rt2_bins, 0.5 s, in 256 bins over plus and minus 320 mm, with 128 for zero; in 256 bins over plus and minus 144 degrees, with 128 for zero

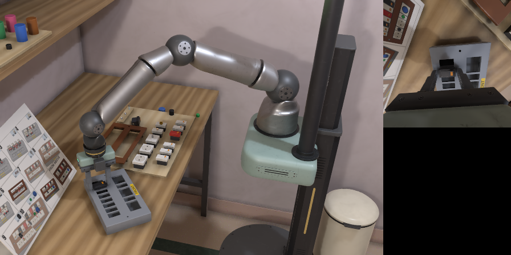R 571 382 55, -1 0 -100, -75 -66 1, 50. Base. Camera 23 1431 996, 19 -83 -53, -97 -24 2

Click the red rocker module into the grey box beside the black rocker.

0 116 98 139 128 128 121 128 128 128 128
